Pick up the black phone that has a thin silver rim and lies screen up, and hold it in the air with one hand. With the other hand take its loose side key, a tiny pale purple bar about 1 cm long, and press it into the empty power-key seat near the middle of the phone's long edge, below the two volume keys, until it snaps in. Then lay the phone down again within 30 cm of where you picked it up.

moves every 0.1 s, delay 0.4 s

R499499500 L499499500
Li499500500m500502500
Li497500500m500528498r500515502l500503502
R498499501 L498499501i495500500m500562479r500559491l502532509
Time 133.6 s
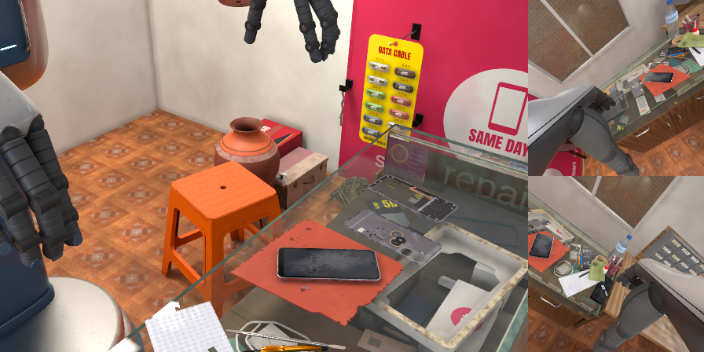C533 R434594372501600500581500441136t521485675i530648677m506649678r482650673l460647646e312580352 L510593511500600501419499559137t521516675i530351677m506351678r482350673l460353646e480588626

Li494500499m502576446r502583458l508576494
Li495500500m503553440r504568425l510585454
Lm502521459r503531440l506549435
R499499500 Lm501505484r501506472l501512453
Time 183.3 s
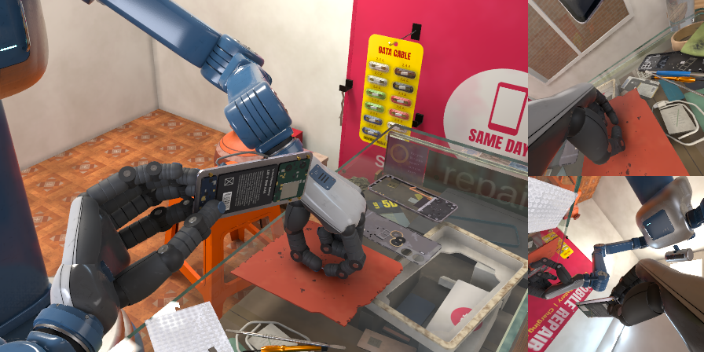C533 R484598380580473553445500583001t521555677i530577678m505576678r482575673l461575655e355614377 L527658418504600498411504546000t524447654i527421656m509439600r486443589l470444580e480616544

Lm500499497r499498498l500499498
Rr501496498
L499499502
L499497502m500499500r500499499
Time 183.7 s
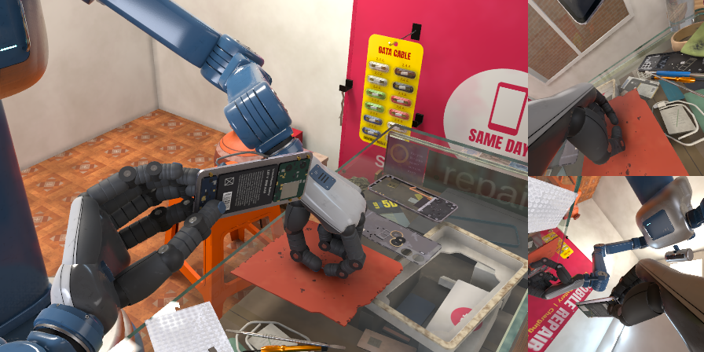C533 R484598380580473553445500583001t521555677i530577678m505576678r482575673l461575655e355614377 L527657418504600498411504546000t524447655i526421657m509439595r486442585l470442577e480616544

L500495501
L500492501
L499491501
L499492501
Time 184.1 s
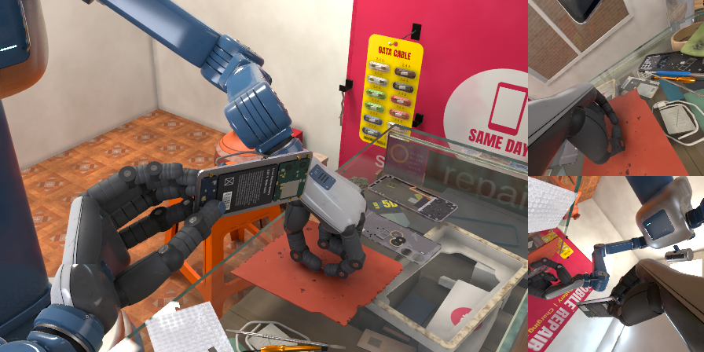C533 R484598380580473553445500583001t522555677i530577678m505576678r482575673l461575655e355614377 L527657418504600498411504546000t524447655i526421657m509437591r485441582l469441574e480616544

hold
hold
hold
hold
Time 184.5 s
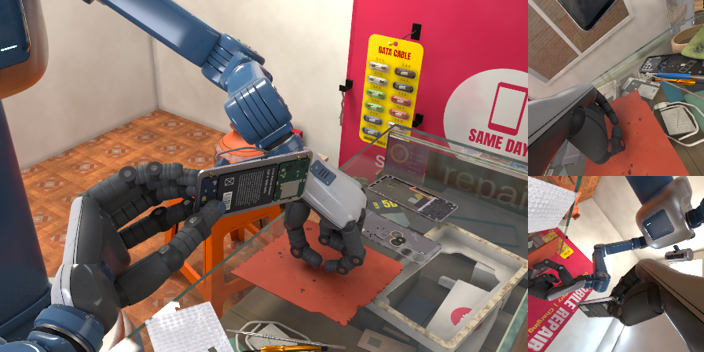C533 R484598380580473553445500583001t522555677i530577678m505576678r482575673l461575655e355614377 L527655418504600498411504546000t524447655i526421657m509437591r486440582l469441574e481615544

Rr500498499
hold
hold
hold
hold
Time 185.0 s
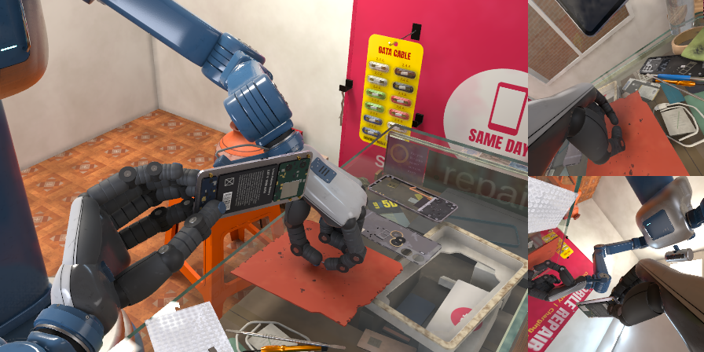C533 R484598380580473553445500583001t522555677i530577678m505576678r482575673l461575655e355614377 L527654418504600498411504546000t524447655i526421657m509437591r486440582l469441574e481615544

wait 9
L499487502499499500500
L499476503498498500500e504491498
L498472505493496500500e504495505
L495474507488492500500
L495476511485490501500
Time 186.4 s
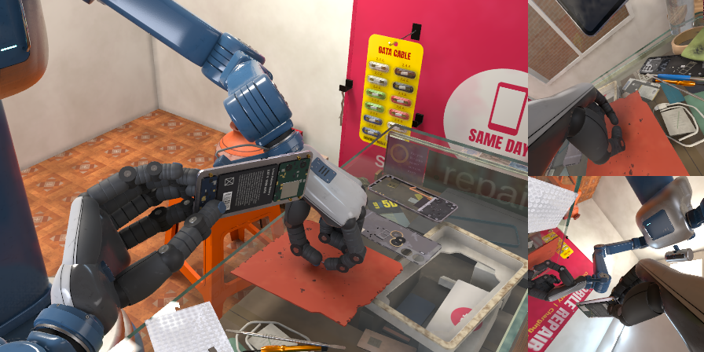C533 R484598380580473553445500583000t522555677i530577678m505576678r482575673l461575655e355614377 L527654418504600498411504546000t524447655i526421657m509437591r486440582l469441574e481615544

L495476513485490501500
L495477514485491501500
L494477513485491501500
L495477514485490501500e495512516
